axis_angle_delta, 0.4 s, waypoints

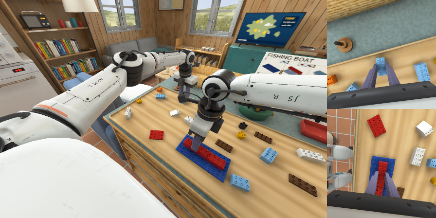R 401 83 47, 0 0 -100, 100 -4 0, 24. L 676 283 27, 14 -2 -99, -15 -99 0, 30. Base. Camera 138 50 432, 61 45 -65, 59 -80 0

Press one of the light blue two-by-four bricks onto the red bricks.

right position: -0.1 -0.1 -2.1; gripper: 1.3
left position: 0.0 0.0 0.0; gripper: 1.5
base: 0.0 0.0 0.0
